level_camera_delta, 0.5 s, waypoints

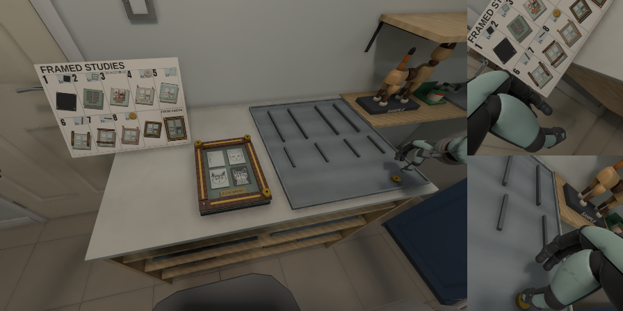R 530 421 337, -1 100 0, 32 0 95, 33, tips 12 16 105, 20 62 106, 6 62 105. L -509 335 200, 0 100 0, -5 0 -100, 11, tips 13 -23 104, 13 -56 105, 6 -36 62. Base. Head -12 42. Camera 512, 2 76 65, 100 -3 0

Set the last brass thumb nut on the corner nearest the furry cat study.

R534543495500500499499t500500500i500500500m500500500 L500500500500500500499t500500500i500500500m500500500 B500500500
